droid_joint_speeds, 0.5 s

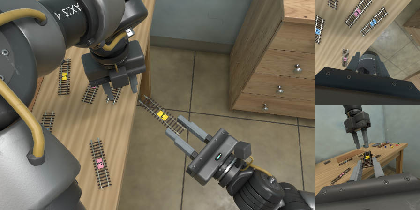R joints 48 -15 -93 85 25 -31 -139, 439 351 874, 50 87 0, 87 -50 0, 29. L joints -40 137 15 97 -51 34 -18, 490 485 896, -5 -6 -100, 51 -86 3, 43. Torso joints 601. Camera 215 351 1445, 42 8 -90, 21 -98 1

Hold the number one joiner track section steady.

[0.00, 0.00, 0.00, 0.00, 0.00, 0.00, 0.00, 0.86, -0.03, -0.08, 0.38, 0.37, -0.08, -0.11, 1.25, 0.61, 0.001]
